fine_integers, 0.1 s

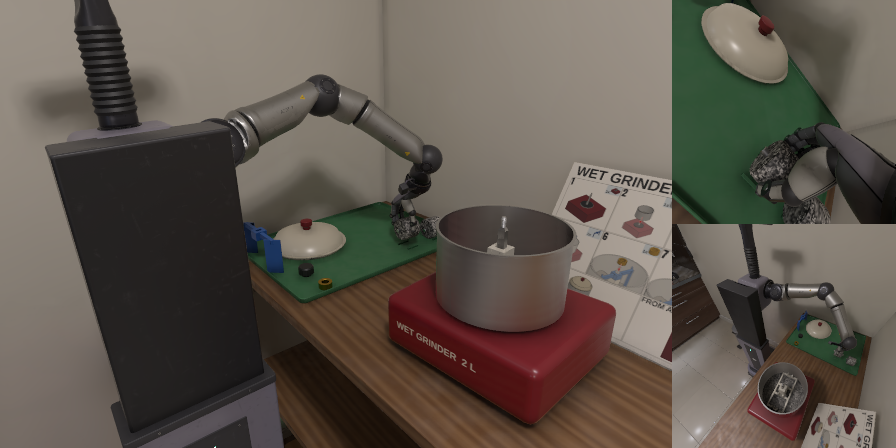R 48 -634 59, -17 0 -98, 98 -1 -17, 49, tips 14 10 105, 18 71 105, 3 71 105, -11 71 102. Base. Camera -793 126 532, 78 -50 -38, -56 -83 -6
4791,-63366,5890,-21388,-21223,1868,4910,1379,975,10471,1752,7139,10536,331,7149,10508,-1051,7117,10234,0,0,0

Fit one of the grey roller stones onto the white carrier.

5135,-62588,10803,-22324,-20290,1765,3474,1279,2875,10171,1752,5939,10436,331,6449,10408,-1051,6818,10234,-15,1,0
